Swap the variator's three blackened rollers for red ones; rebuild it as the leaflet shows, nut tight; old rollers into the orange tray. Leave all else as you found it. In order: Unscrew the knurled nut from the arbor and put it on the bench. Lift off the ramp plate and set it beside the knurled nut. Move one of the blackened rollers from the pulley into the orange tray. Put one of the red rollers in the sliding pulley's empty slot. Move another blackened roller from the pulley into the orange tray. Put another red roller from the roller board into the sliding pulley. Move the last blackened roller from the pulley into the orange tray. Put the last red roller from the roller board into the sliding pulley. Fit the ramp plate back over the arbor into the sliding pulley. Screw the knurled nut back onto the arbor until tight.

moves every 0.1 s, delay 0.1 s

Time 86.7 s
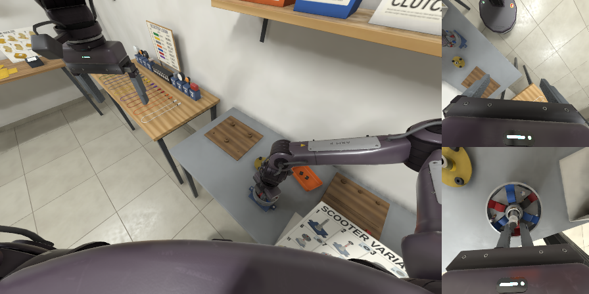C552 R545663309500600500544500410019e604553291 L436558335500600500400500506110e406490265

R499480503
R499479502500497500500
R500483500500490500500
R501484499500480500500
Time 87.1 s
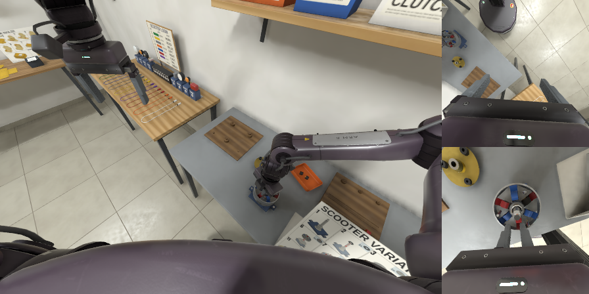C552 R545655311500600500546500411019e605549290 L436558335500600500400500506110e406490264

R502481498500469500500
R506479498500461500500e502481496
R510479496500457500500e506479492
R515484495500455500500e510484488
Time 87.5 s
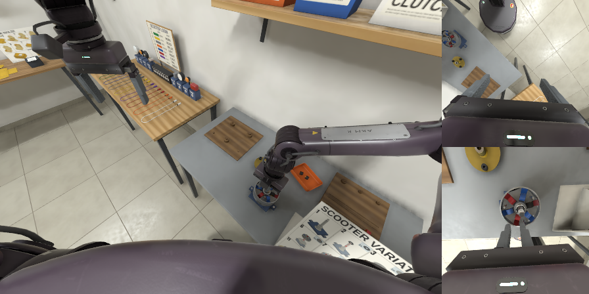C552 R546647310500600500580500440019e607542288 L436558335500600500400500506110e406490264

R520491493500453500500
R521500493500453500500e515504484
R520509493500454500500e514513486
R516516495500455500500e511516490
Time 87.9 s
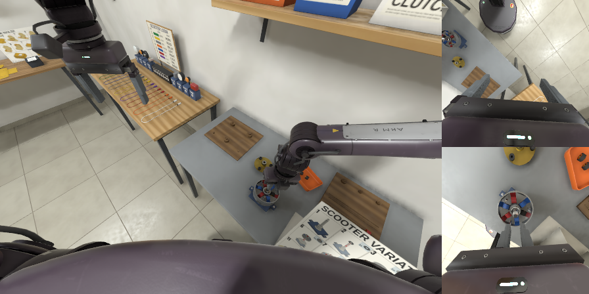C552 R554643308500600500600500506019e613538282 L436558335500600500400500506110e407489265

R511519497500458500500e505513496
R506517497500465499500e501514500
R502512498500475499500e499512502
R500507498500485500500
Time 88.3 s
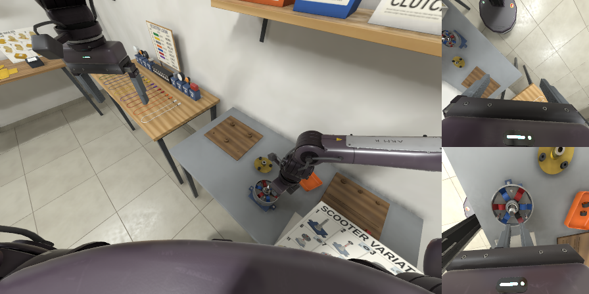C552 R559651307500600500578500563019e616545278 L436558335500600500400500506110e406489265

hold
R500500499500499500500
R500499499
hold
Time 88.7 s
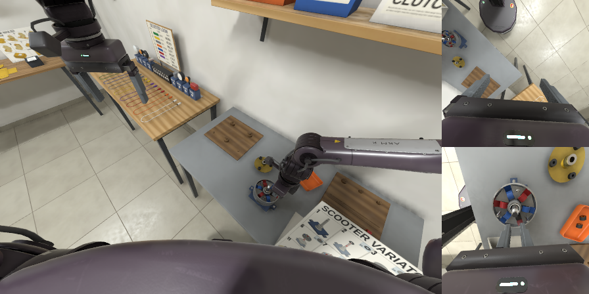C552 R559652307500600500568500573019e616546279 L436557335500600500400500506110e407489264

R500504500500497500500
R501513501500492500500
R502517501500491500500
R502513500501493500500
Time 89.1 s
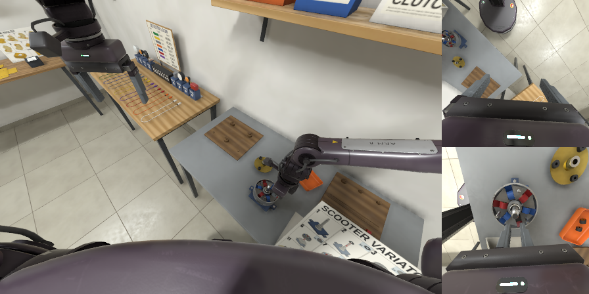C552 R559655307500600500564500577019e616547280 L436557335500600500400500506110e407489265

R502509500
R502507501500499500500
R501506501
R500506500
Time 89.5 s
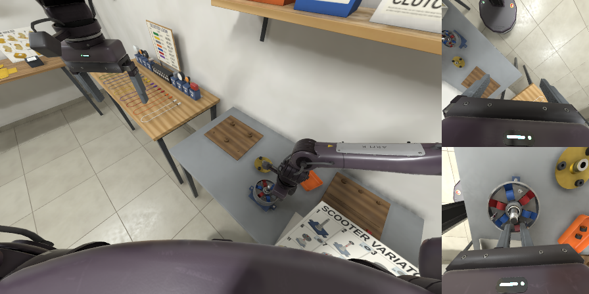C552 R560660308500600500559500581019e615549280 L436557335500600500400500506110e407489264

R500505500
R501504501
R501503500500497500500
R500501499500494500500
